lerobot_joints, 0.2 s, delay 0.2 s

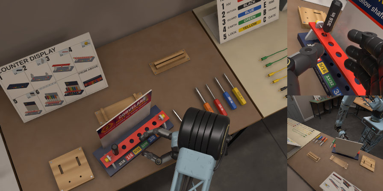R joints -6 55 -15 115 -107 -90 75, 547 191 943, -24 94 -25, 88 32 35, 39, tips 0 -32 176, 30 30 179, 0 30 178, -30 30 178. Torso joints 558. Base. Camera 207 113 2275, 38 11 -92, 30 -95 1
{"j1.pos": -5.7, "j2.pos": 55.2, "j3.pos": -15.0, "j4.pos": 115.4, "j5.pos": -107.0, "j6.pos": -90.1, "j7.pos": 75.1, "grip.pos": 25, "thumb_x.pos": 0.0, "thumb_y.pos": -32.0, "thumb_z.pos": 176.1, "index_x.pos": 30.3, "index_y.pos": 29.6, "index_z.pos": 178.6, "middle_x.pos": 0.0, "middle_y.pos": 29.8, "middle_z.pos": 178.3, "ring_x.pos": -30.3, "ring_y.pos": 29.8, "ring_z.pos": 178.2, "t1.pos": 557.6, "forward.pos": 0.0, "left.pos": 0.0, "turn_left.pos": 0.0}

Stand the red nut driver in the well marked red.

{"j1.pos": -5.2, "j2.pos": 50.3, "j3.pos": -20.6, "j4.pos": 111.2, "j5.pos": -109.1, "j6.pos": -78.6, "j7.pos": 55.6, "grip.pos": 25, "thumb_x.pos": 0.0, "thumb_y.pos": -32.1, "thumb_z.pos": 176.1, "index_x.pos": 30.3, "index_y.pos": 29.7, "index_z.pos": 178.6, "middle_x.pos": 0.0, "middle_y.pos": 29.9, "middle_z.pos": 178.2, "ring_x.pos": -30.3, "ring_y.pos": 29.6, "ring_z.pos": 178.1, "t1.pos": 557.5, "forward.pos": 0.1, "left.pos": 0.0, "turn_left.pos": 0.0}
